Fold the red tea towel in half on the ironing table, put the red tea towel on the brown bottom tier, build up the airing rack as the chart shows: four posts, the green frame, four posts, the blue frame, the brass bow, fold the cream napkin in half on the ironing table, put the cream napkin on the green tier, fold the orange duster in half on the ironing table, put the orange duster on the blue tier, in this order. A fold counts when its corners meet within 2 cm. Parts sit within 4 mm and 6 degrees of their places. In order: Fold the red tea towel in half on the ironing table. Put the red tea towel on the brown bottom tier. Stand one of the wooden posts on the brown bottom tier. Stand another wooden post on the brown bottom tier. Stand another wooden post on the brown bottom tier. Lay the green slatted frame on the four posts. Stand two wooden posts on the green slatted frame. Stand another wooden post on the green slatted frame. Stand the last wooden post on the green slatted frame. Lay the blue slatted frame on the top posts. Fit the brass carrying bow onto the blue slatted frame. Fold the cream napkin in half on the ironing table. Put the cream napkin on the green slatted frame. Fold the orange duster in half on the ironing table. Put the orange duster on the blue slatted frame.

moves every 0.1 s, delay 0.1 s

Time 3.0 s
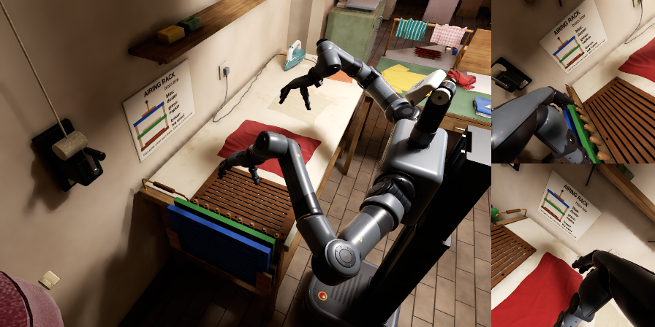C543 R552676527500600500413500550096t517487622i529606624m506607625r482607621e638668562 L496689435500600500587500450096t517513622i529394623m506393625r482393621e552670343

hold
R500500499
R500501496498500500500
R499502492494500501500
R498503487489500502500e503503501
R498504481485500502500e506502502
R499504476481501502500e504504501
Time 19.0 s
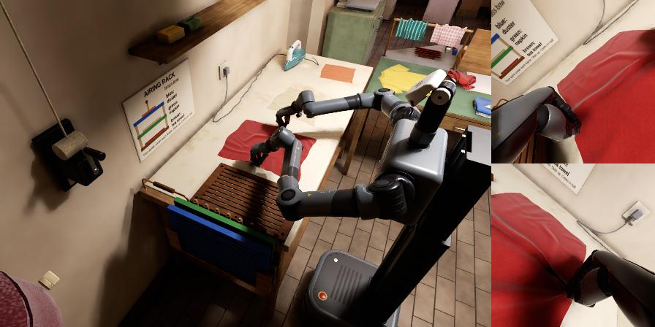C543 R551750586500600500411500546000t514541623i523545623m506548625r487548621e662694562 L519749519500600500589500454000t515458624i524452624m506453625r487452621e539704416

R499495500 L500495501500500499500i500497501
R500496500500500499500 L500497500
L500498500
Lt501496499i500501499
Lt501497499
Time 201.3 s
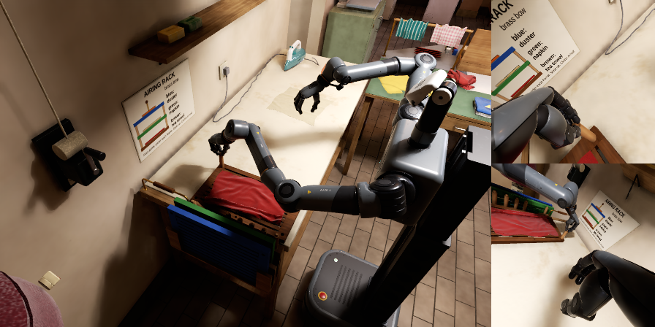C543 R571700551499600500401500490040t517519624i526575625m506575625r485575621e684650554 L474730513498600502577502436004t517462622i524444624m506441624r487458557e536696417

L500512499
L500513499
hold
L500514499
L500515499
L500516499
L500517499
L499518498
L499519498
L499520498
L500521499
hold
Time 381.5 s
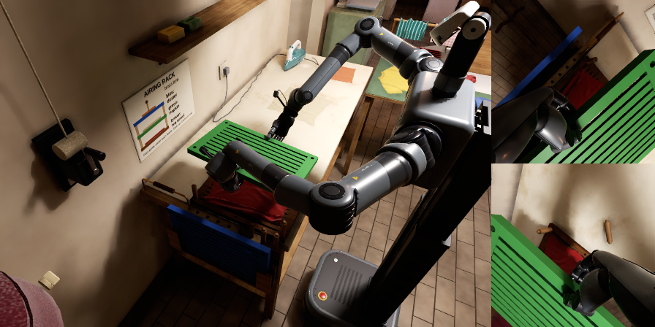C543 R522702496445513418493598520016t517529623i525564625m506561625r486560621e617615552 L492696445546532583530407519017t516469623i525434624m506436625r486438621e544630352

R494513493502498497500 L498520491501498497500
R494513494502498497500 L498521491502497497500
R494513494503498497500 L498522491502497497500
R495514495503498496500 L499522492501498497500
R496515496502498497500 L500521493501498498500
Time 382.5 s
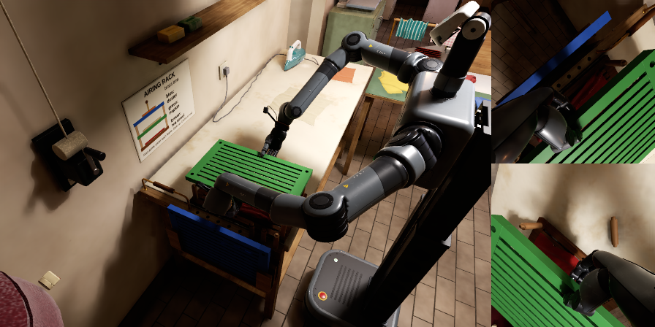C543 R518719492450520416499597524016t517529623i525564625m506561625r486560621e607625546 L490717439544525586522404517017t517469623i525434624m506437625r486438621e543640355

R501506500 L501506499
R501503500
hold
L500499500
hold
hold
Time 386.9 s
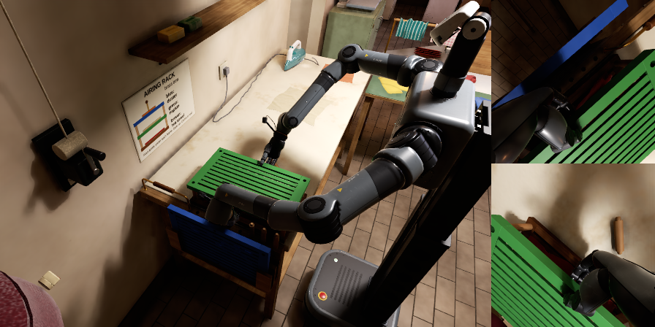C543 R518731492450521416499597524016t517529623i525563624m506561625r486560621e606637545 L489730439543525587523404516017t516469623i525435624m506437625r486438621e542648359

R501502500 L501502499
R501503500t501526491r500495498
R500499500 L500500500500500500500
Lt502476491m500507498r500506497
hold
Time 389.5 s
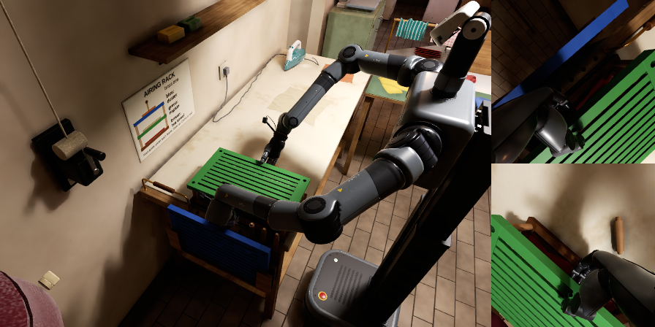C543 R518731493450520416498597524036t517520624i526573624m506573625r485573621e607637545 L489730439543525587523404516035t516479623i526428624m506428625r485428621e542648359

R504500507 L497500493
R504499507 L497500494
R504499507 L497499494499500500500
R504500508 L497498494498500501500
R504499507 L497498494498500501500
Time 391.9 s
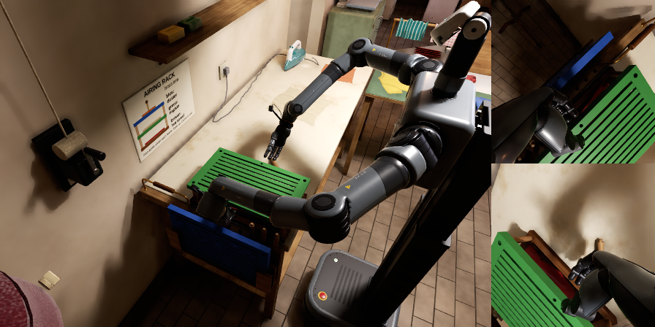C543 R527725508459525412490594532036t517520624i526573624m506573625r485573621e619633554 L484715429546536581534408521035t516479623i526428624m506428624r485428621e543639353

R505493511508487507500 L499484498496508508500
R505493510509488507500 L500485498496508508500
R505493509509488507500 L501487498497509508500
R505494508509487507500e503493502 L501488498497509509500
R504495507509487507500 L501490498497508509500
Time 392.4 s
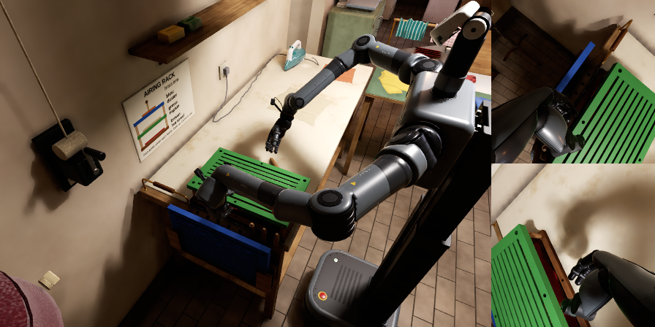C543 R530722513477536410469585542036t517520624i526573624m506573625r485573621e622631556 L484708427552549570552417520035t516479623i526428624m506428624r485428621e545633351

R503495506509488507500 L501491498497508508500
R503496505509488506500 L502493499496508508500
R503496505508487506500 L502494500496508508500
R503496504508487507500 L503495500497508508500
R503497503509488507500 L503495500497508508500
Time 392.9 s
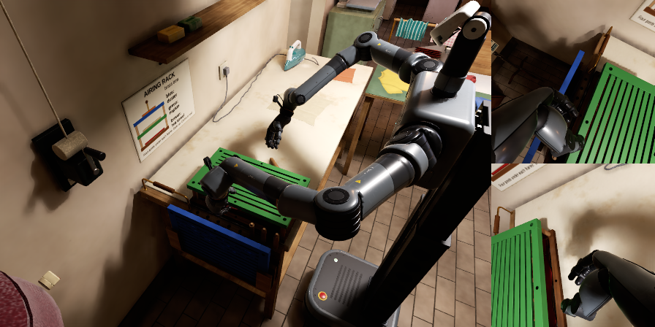C543 R532720516491548413450574546036t517520624i526573624m506573625r485573621e624629557 L485705426553561559566427517035t516479623i526428624m506428624r485428621e546630349

R503497502509488507500 L504496499496508508500
R503497503509487507500 L505496499497509508500
R503497503509487507500 L505496499497509508500
R502497502509488507500 L505496499496508508500
R502497502508488507500 L506497499496508509500
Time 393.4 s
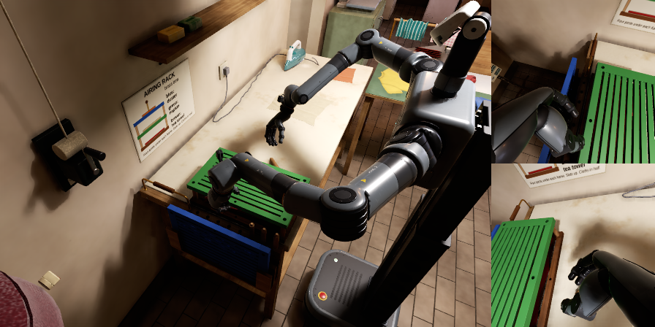C543 R534719518504563422431558543036t517520624i526573624m506573625r485573621e625627558 L487703425551572546579439509035t516479623i526428624m506428624r485428621e548627347

R503497502508487506500e501494500 L506497499497508509500
R503497501509487506500 L507497499497508508500
R502497501509488507500 L507497498497508508500
R502498501509488507500 L507497498497508508500
R503498501509487507500 L507497499496508508500
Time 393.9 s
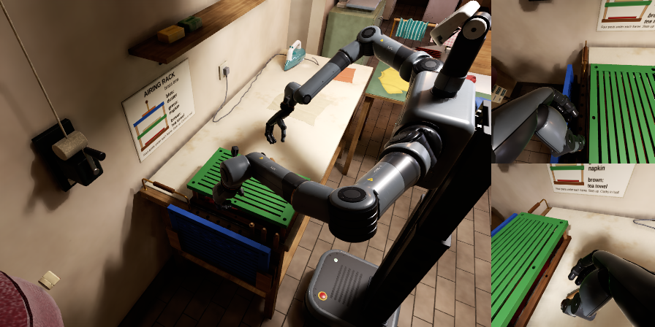C543 R536718519513576436415542533036t517520624i526573624m506573625r485573621e625624558 L490702424544583534588453500035t516479623i526428624m506428624r485428621e551623344

R503498500509487507500 L507498499496509508500
R502498499508488507500 L507498499497509508500
R501498499508488507500 L508498499497508508500
R502499499509487506500e499494499 L508499498496508508500
R502499499509487506500 L507499498496508508500
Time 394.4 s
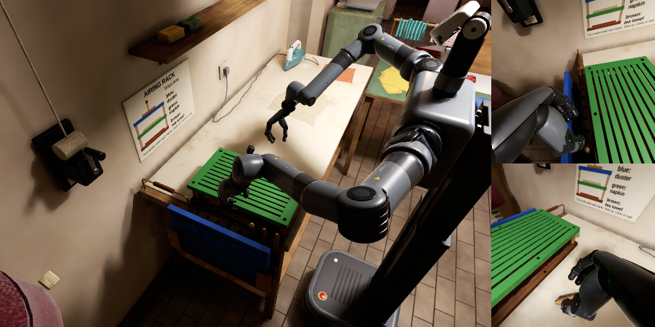C543 R537717520516588456404525514036t517520624i526573624m506573625r485573621e626621558 L494701423533592521594469486035t516479623i526428624m506428624r485428621e555620341

R501499498509488507500 L507500498497508508500
R501500498509488507500 L508501499497508508500
R502501498508488507500 L508502499497508508500
R502502498508488507500 L508503499497508508500
R502504498509487507500 L508505499496508508500
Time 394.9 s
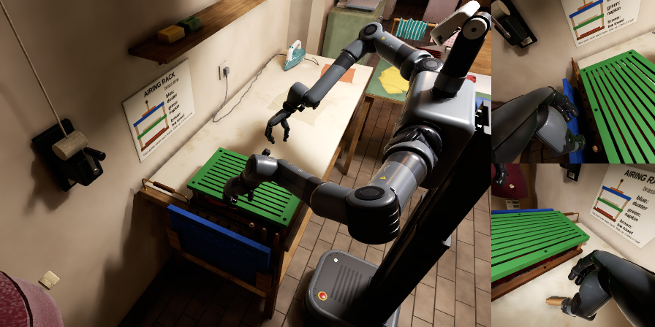C543 R538718519513596473401512496036t517520624i526573624m506573625r485573621e627621558 L497702422522597512595481474035t516479623i526428624m506428624r485428621e558618339

R501505498509487507500 L508506498496508509500
R501506498508488506500 L508507498497509509500
R501505498508488506500 L508507498497509508500
R501505497508489506500 L507507498497507507500
R501505498507490506500 L507506499497506506500
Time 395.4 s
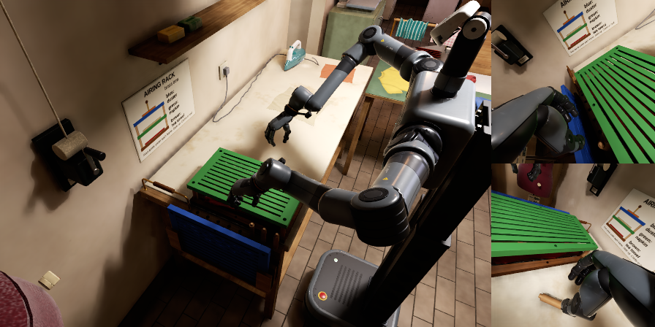C543 R538721519504600494404503472036t517520624i526573624m506573625r485573621e628625559 L501706420506600502591496459035t516479623i526428624m506428624r485428621e561617337

R501504499505493504500 L506505499498505504500
R501503499503495503500 L503503499499503503500
L502502500
L501501500
hold
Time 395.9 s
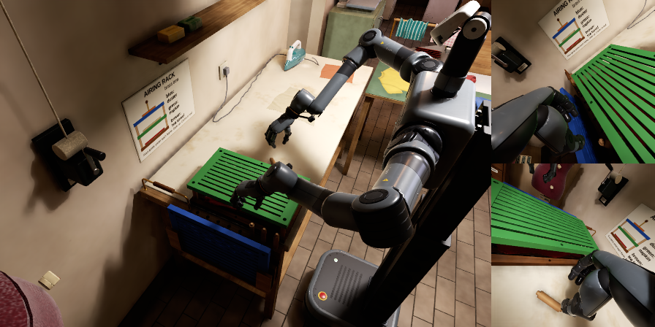C543 R538722518500600500407500464036t517520624i526573624m506573625r485573621e629627560 L503707420501600500589499455035t516479623i526428624m506428624r485428621e561617337

hold
Li500498500
Lt500508501i501490502m500495501r500505498
R500500500 Lt500520502i502480502m500483502r502522486
Lt500529499i503471499m500474501r502532465
Lt501523498m500471499r501526456
Lt501516497r500511464
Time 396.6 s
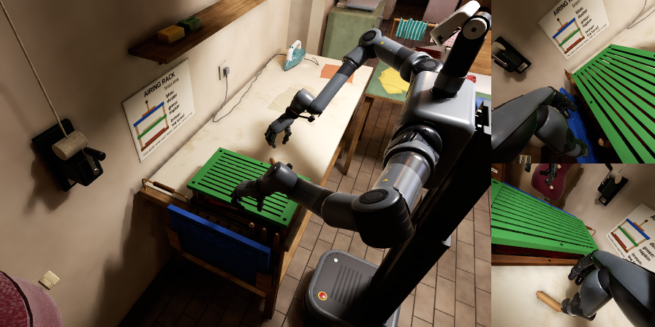C543 R538722518500600500407500464036t517520624i526573624m506573625r485573621e629627560 L503707420501600500589499455080t516501625i528403626m506408626r487456597e561617337

Li501494498
Lt500504499r500500493
Lr500499495
Ri500502501
Rt500493501i501510502m500505501r500495498
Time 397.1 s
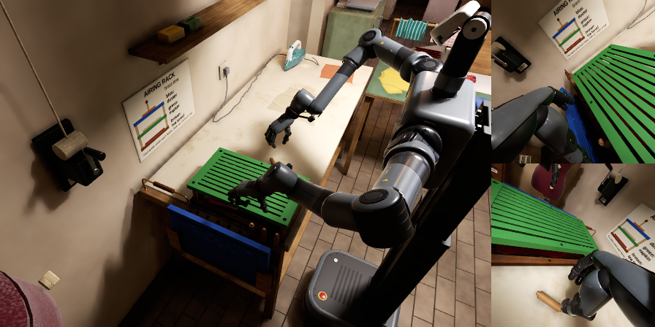C543 R538722518500600500407500464036t517520624i526573624m506573625r485573621e629627560 L503707420501600500589499455096t517513622i529394623m506393625r487461569e561617337

Rt500481502i502520502m500516502r501481487
Rt500472499i503528499m500526501r502470468
Rt501476497m500526499r501473454
Rt500484497i501514497m500519498r500487461
Rt500492498r500497478
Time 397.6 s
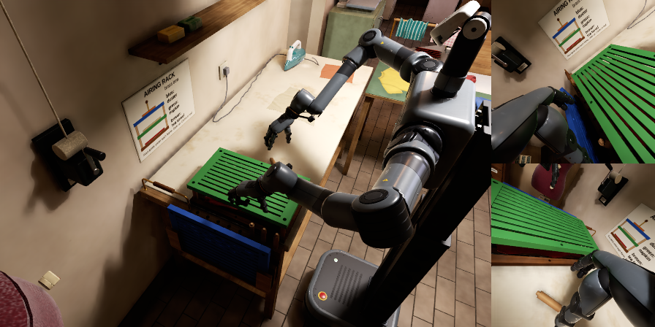C543 R538722518500600500407500464087t517495624i529601625m506597626r487543590e629627560 L503707420501600500589499455096t517513622i529394623m506393625r487460567e561617337

Rr500500492
Rr500500497
Rt500508502i500495502m500499500 Lt500498501i499505502m500501500
R500502500t500512502i499488502m500493500 L500501500t500493502i499513502m500507500
R500504499t500513501i498484501m500488499 L501503499t500489502i498516502m500512500
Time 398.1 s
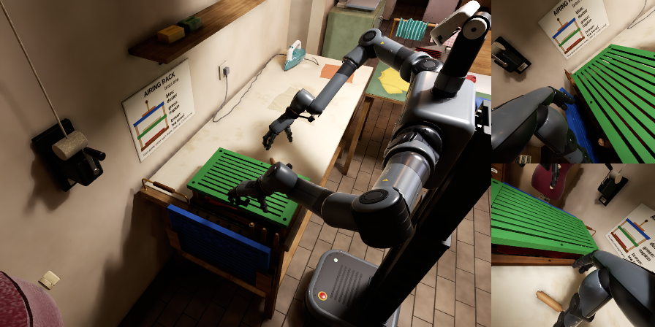C543 R538722518500600500407500464096t517490623i529604624m506606625r487540567e629627560 L503707420501600500589499455096t517512622i529396624m506394625r487460567e561617337

R499505498t500510501i499489500m500489500 L502505499t500490501i499512500m500512500
R498506498t500506500i499492499m500488500 L503506499t500488500i499509499m500512500
R499508498i499490500m500488500 L503507499t500490500i499509500m500512500
R499509498t500502498i499489500m500488500 L503507499t500490500i499511500m500512500
R499508498t500508499i499488500m500488500 L502507500t500489500i499512500m500512500
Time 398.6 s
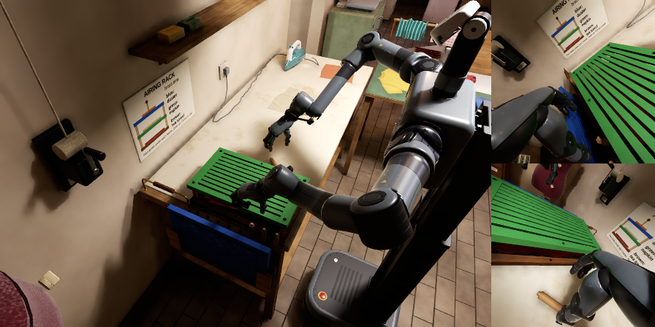C543 R537726517500600500407500464066t517503624i527584625m506587625r487540567e628631559 L504710419501600500589499455064t517495624i527416625m506413625r487460567e561619337

R499508498t500511500i499490500m500488500 L502507500t500490500i499511500m500512500
R499508498t500511500i499495500m500493500 L502507499t500490500m500512500
R499508498t500511500i500497500m500495500 L502508499t500491500i499506500m500505500
R500509499t500501500i500498500m500499500 L502508500t500490500i500504500m500505500
R500509500t500508499i499494499m500494499r500500498 L501508500t500497499i500505499m500503499
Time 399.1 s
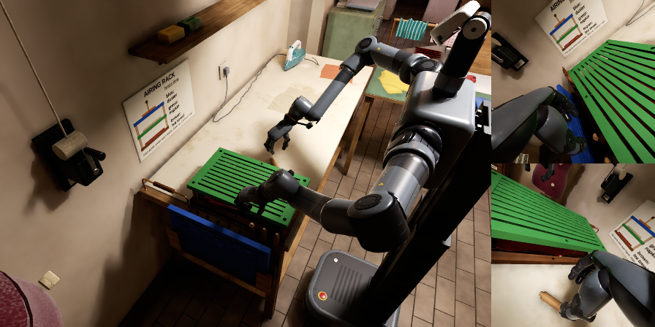C543 R537730516500600500407500464042t517516624i526573625m506575625r487540567e627634558 L505714419501600500589499455037t517482624i526429625m506428625r487460567e560621337

R500508500t500502500i500499500m500498500r500499500 L501509500i500501500m500501500
R500508499t500501500m500499500r500500501 L501509500t499500500i500501500m500501500
R500507500t500501500r500500501 L501509500t500490498i500504499m500504499r500500498e497505502
R500507500 L500508501t500500501i500500499m500501500r500499500e496504503
R500507500t500502500i500501500 L500508501t500499500r500500501
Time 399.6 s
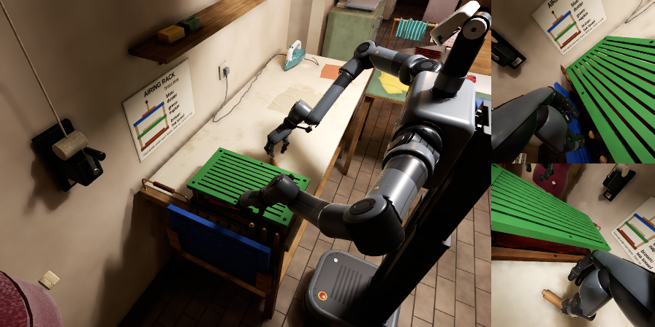C543 R537735516500600500407500464035t517519624i526571625m506572624r487540567e627638558 L505719419501600500589499455028t517476623i525433625m506431624r487460566e559624337

R500507500 L501508500t500502501i500497501m500499501r500500501
R500507500 L501508500
R500507500 L500509500
R500507500 L500509500
R500507500 L500508500
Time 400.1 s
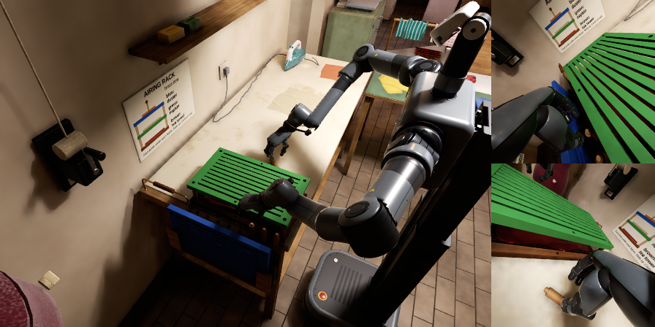C543 R537739516500600500407500464034t517521623i526572625m506572624r487540567e627643557 L505724419501600500589499455027t517475624i525432625m506432625r487460567e558628338

R500506500 L501508501
R501506500 L501508501
R501506500 L500508500
R500505500 L500507500
R500503500 L500505500
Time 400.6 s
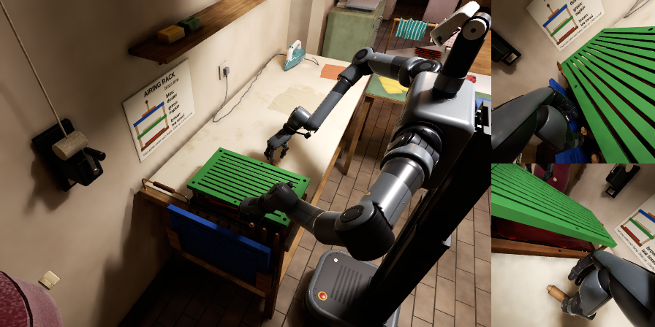C543 R537743516500600500407500464034t517521623i526572625m506572624r487540567e626645556 L506729420501600500589499455027t517475624i525432625m506432625r487460567e557632338

R500502500 L500503500
L500502500
hold
L501500500500501500500
hold
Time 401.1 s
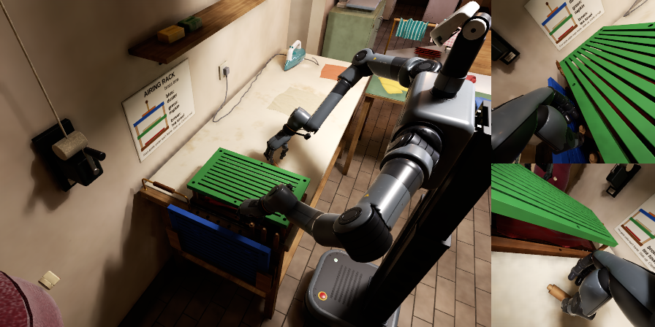C543 R537743516500600500407500464034t517521623i526572625m506572624r487540567e627646556 L505730420501600500589499455027t517475624i525432625m506432625r487460567e557632338

hold
hold
R500501499
R501502499 L500500500
R501503499 L500501501
R501504498500501500500 L500503501
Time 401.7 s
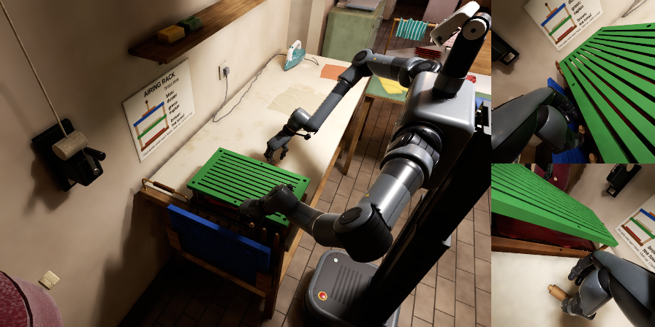C543 R537744516500600500407500464034t517521623i526572625m506572624r487540567e627646556 L506730420501600500589499454027t517475624i525432625m506432625r487460567e557632338

R501505497 L500503501500500501500
R501505498e500502499 L500503501
R501505499 L500503501
R501505499500501500500 L500504500
R501505499 L501505500
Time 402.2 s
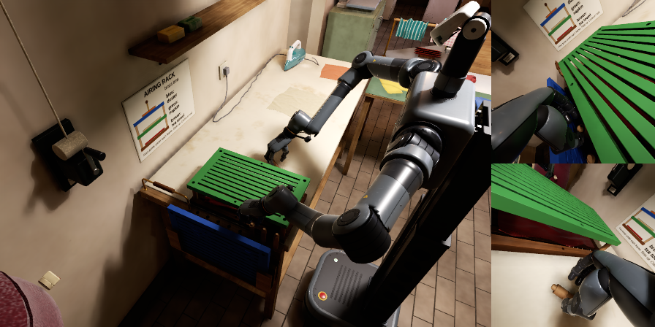C543 R537746515500600500406500465034t517521623i526572625m506572624r487540567e627648555 L506732420500600500589500454027t517475624i525432625m506432625r487460567e557634339

R501505499 L501505500
R500504499 L500505500
R500504500 L500505500
R500504500 L500505500
R500504500 L500504500
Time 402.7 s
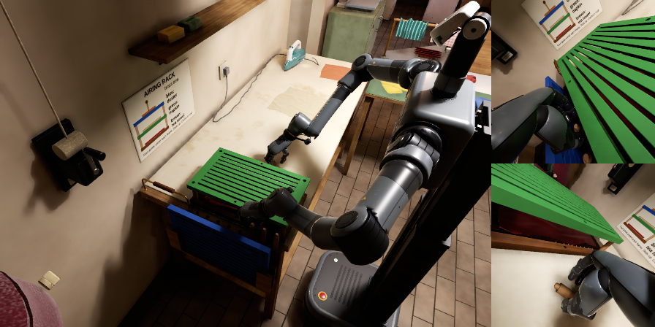C543 R537749515500600500406500466034t517521623i526572625m506572624r487540567e627651555 L506735420500600500589500454027t517475624i525432625m506432625r487460567e556636339

R500504500 L500504500
R500504500 L500505500
R500503500 L500505500
R500503500 L500505500
R500503500 L500505500
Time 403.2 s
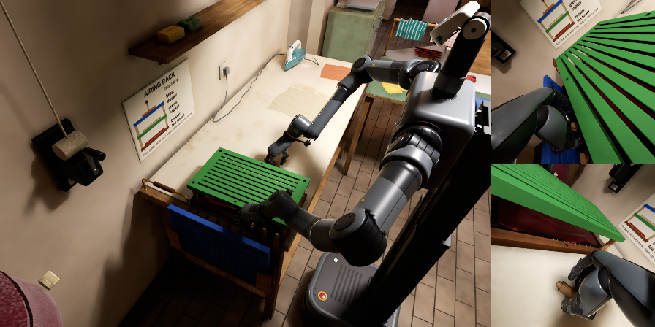C543 R537751515500600500406500466034t517521623i526572625m506572624r487540567e627653554 L506737420500600500589500454027t517475624i525432625m506432625r487460567e556639339

R500503500 L501505500
R500503500 L501505500
R501502500 L500504500
R501501500 L500503500
R500501500 L500502500
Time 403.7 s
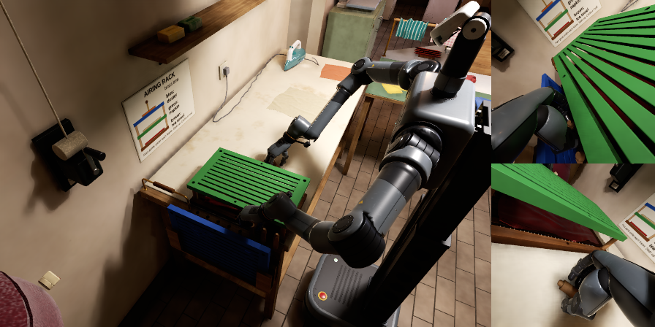C543 R537753515500600500406500466034t517521623i526572625m506572624r487540567e627654554 L506740420500600500589500454027t517475624i525432625m506432625r487460567e556641340

hold
hold
Rt500501500i500498500m500499500 L500500500t500497500i500502500m500502500
Rt500505500i499494500m500495500 Lt500494500i499506500m500506500
hold
Rt500504500i499494500m500495500 Lt500495500i499506500m500506500
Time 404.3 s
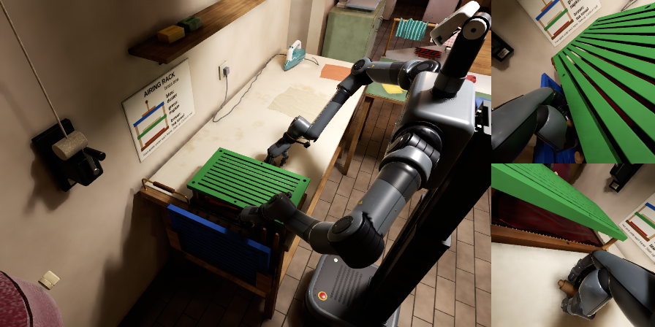C543 R537753515500600500406500466029t517524623i525569625m506569625r487540567e627654554 L506741420500600500589500454020t517471624i525435625m506435625r487460567e556641340

Rt500504500i499494500m500495500 Lt500495500i499506500m500506500
Rt500504500i499494500m500495500 Lt500501500i500501500m500506500
Ri499494500m500495500 Lm500503499
Rt500504500i499493500m500495500 Lt501489497i499507498m500504498r500500499
Rt500499500i500499499m500495500 Lt502478493i499511496m500507496r500500497
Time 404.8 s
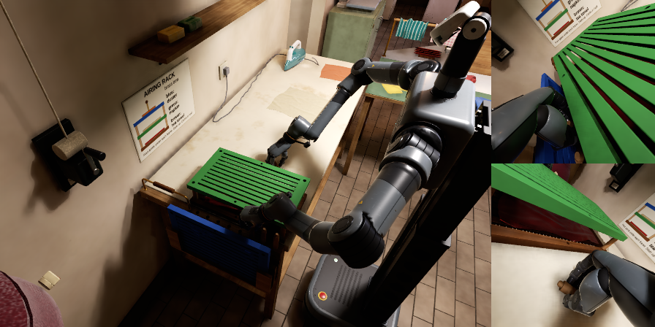C543 R537753515500600500406500466017t517528624i525562625m506563625r487540567e627654554 L506740420500600500589500454015t517471624i525438625m506441625r487460567e556641340

Rt501508498i500494498m500497499r500500499 Lm500506497
Rt502520494i499490496m500493496r500500497 Lt502479493i499512496m500508496r500500497
Rt503530489i499485495m500490494 Lt503479493r500500497
Ri499485494m500489494r500500497 Lm500509496r500500497
Rt503528489i499484494m500488494r500500497 Lt503478492r500500497
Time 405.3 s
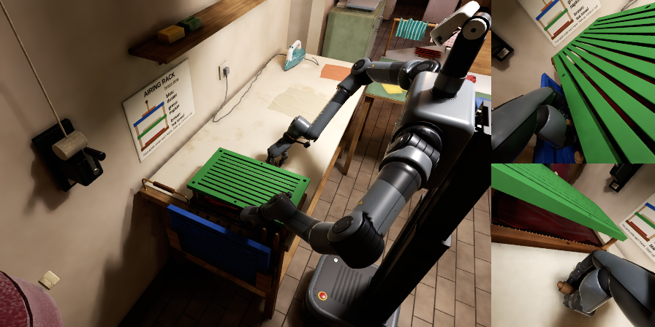C543 R537753515500600500406500466013t517530623i525560625m506560624r487540564e627654554 L506741420500600500589500454011t516468623i525440625m506441625r487460563e556641340

Rr500500497 Li499513495m500509495r500500497
Rt504528489r500500497 Lm500510495
Rr500500497 Lt504477491r500499497
Lt504476491i499513495
Rr500501497
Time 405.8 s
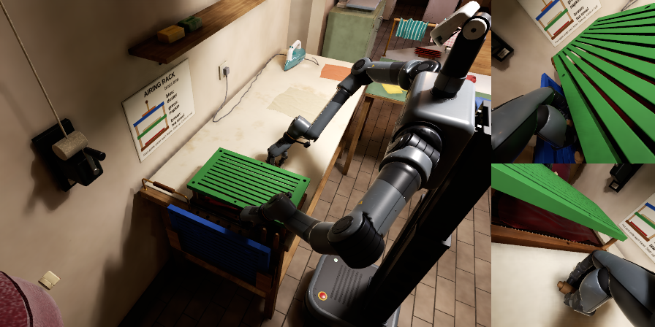C543 R537753515500600500406500466013t516530623i525560625m506560624r487540560e627654554 L506741420500600500589500454011t516467623i525440625m506441624r487459559e556641340

Li499514495m500511495r500499499
Lt504475491
Rr500501499 Lt504475490i499515495r500499499
hold
Lt504473489i499516494m500512494
R500498500 L500498500
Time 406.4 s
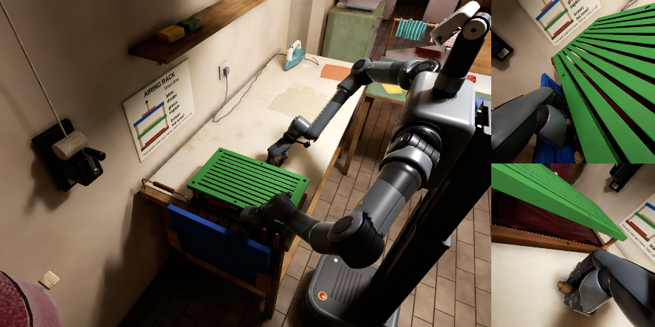C543 R537753515500600500406500466013t516531623i525560625m506560624r487542557e627654554 L506741420500600500589500454011t517467623i525439625m506441625r486457556e556641340

R500496500 L500496500t504473489
R500495500 L500495500
R501495500 L500494500
R501495500 L500494500
R500495500 L500495500
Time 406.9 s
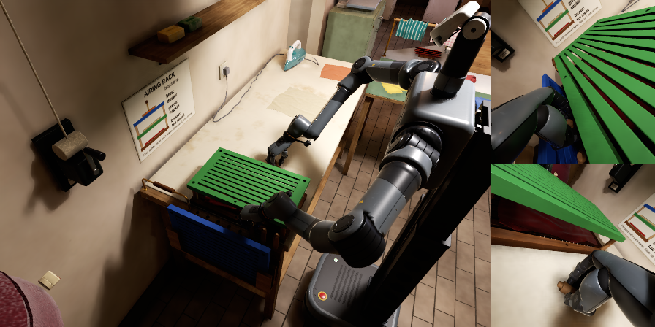C543 R537751515500600500406500466013t516531623i525560625m506560624r487542557e627653554 L506739420500600500589500454010t516467623i525440625m506441624r486457556e556640340

R500495500 L501495500
R500495500 L500495500
R500496500 L500496500
hold
hold
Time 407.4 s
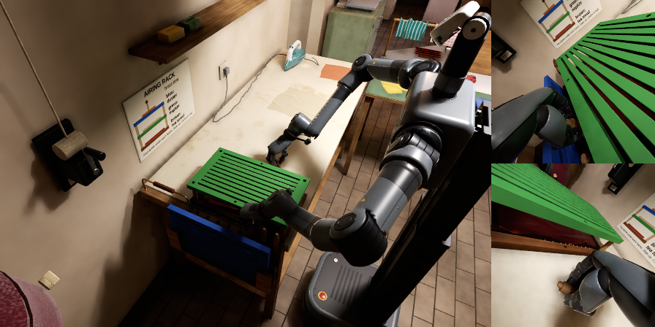C543 R538749515500600500406500466013t516531623i525560625m506560624r487542557e627651555 L506736420500600500589500454010t516467623i525440625m506441624r486457556e556638339

hold
R500495500 L500493500
R500489500 L500485499
R500483500 L500477499
R501480500 L500471499
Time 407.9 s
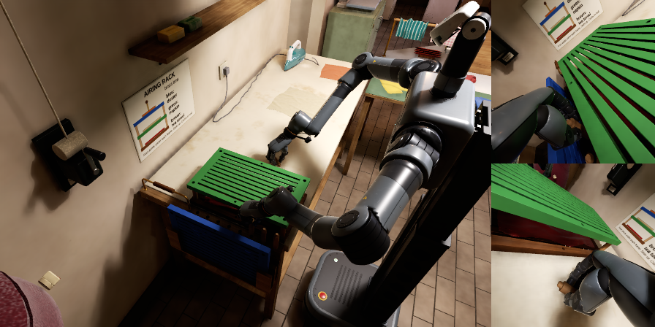C543 R537746515500600500406500466013t516531623i525560625m506560624r487542557e627649556 L506732420500600500589500454010t516467623i525440625m506441624r486457556e557635339

R501478500 L499469499
R500477500 L499469499
R501478501495502500500 L499470500
R502479501491504501500 L500473501
R504480500489505501500t505528489r500501500 L499475502
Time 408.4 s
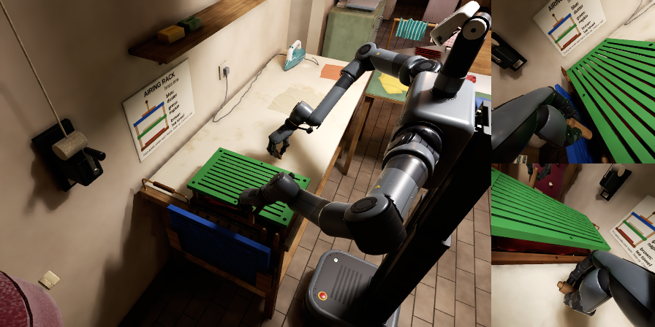C543 R538734515499600495405498468013t516531623i525560625m506560624r487542557e629641558 L505715420500600500589500454010t516467623i525440625m506441624r486457556e560623337

R507482499487506501500 L498476502
R507484498487506501500 L497479503
R508486498487506501500 L497483504
R508487497487506501500 L496487505
R509489497488506501500 L496492505499501500500
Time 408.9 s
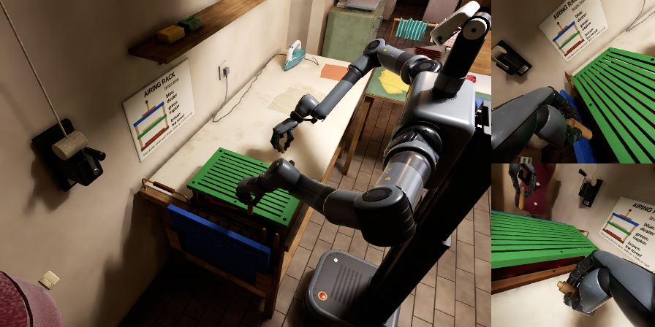C543 R541724513495596472403489481013t517531623i525560625m506560624r486543557e638638562 L504704421500600500589500454010t516467623i525440625m506441624r486457556e562616337

R509490497488506502500 L494494509500502500500
R510491496487505502500 L493495513500503500500
R510492495487505501500 L492495517500503500500
R510493493487506501500 L491495520500503501500
R511493493487506502500 L490496523500503501500e484514511
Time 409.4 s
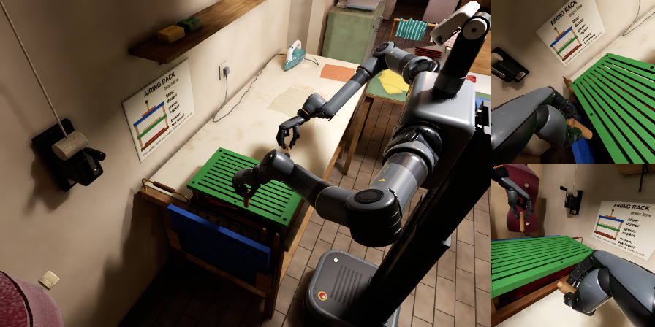C543 R547718509487585449402483496013t517531623i525560625m506560624r486543557e652643563 L500701429500600500586500449010t516467623i525440625m506441624r486457556e557621339

R512493492487506502500 L489497525500503500500e482514513
R512494493488506501500 L489497527500503500500e481516516
R511495492488505501500 L489497528500503500500t505473489i499517493e481515518
R510495492488505502500 L488497528500503500500e482516518
R510495492488505502500 L488498528e482516520
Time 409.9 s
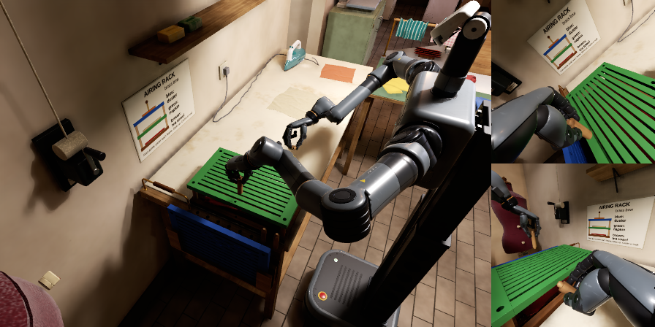C543 R552714504478571433403480511013t517531623i525560625m506560624r486543557e665653560 L494699444500600499583499445010t517467623i525440625m506441624r486457556e547629348

R511497492489505501500 L489499529500502501500
R510497491489505501500 L490498529500503501500
R510497492488505501500 L490498528501503500500
R509497492488505502500 L489499528501503500500
R509498492489505501500 L489500529500503501500
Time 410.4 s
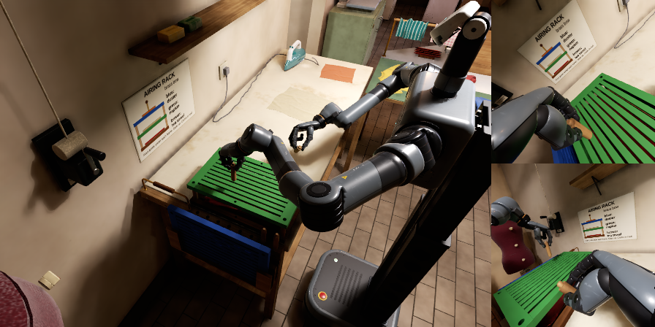C543 R558712499469554422405482525013t517531623i525560625m506560624r486543557e676662555 L488698460500600500580500440010t517467623i525440625m506441624r486457556e539636361

R508498493490505501500 L490500529500502501500
R507498494492504501500 L491500529500502500500
R507498493493504501500 L491500529500502500500
R506498494493503501500 L491499529500502501500
R505498495493503501500 L492500529
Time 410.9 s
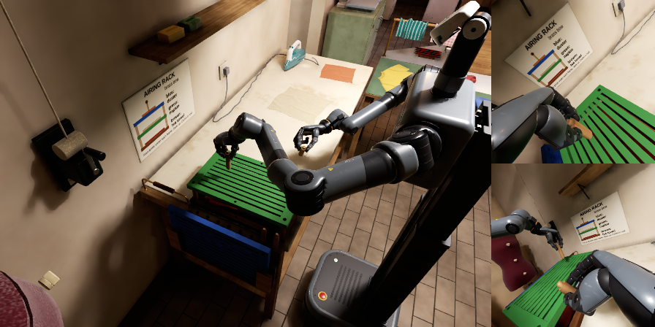C543 R561710495463542417407484534013t517531623i525560625m506560624r486543557e683668549 L483699475500600499578499437010t517467623i525440625m506441624r486457556e534640373

R505498495493503501500 L492500529501501500500e493502528
R505499495494503501500 L492500529501502500500
R505499495494503501500 L492499529
R505499494493503501500 L492500529500501501500
R505499494493503501500 L492499530500502501500
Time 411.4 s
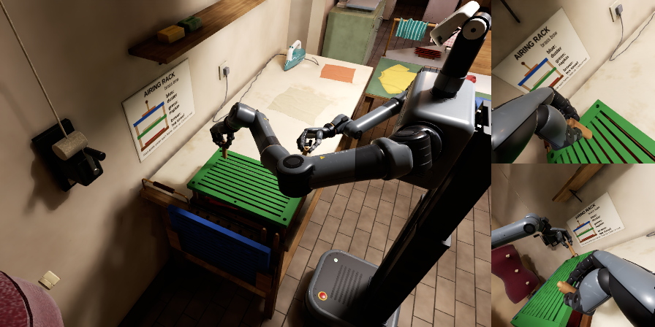C543 R564709492457529415410488542013t517531623i525560625m506560624r486543557e689674542 L478699493500600499576500435010t517467623i525440625m506441624r486457556e530643392

R505499494493503501500 L492500530
R506499493493503500500 L492500529501502500500
R506499491492504501500 L493500528
R507499488490505501500 L494501526500502501500
R508500485489505501500 L494501522500503501500
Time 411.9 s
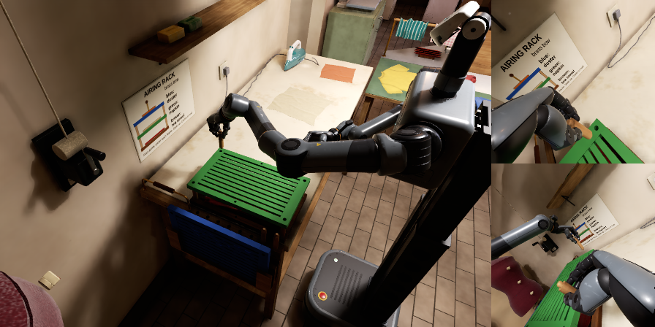C543 R566708488450515415413493550013t517531623i525560625m506560624r486543557e695679533 L475699509500600499573500432010t517467623i525440625m506441624r486457556e532644411

R507501484489505501500 L496504513
R505501484490504501500 L499508505500501501500
R502500486493503501500 L500511500
R501500489495502501500 L499510499
L499506500501500500500
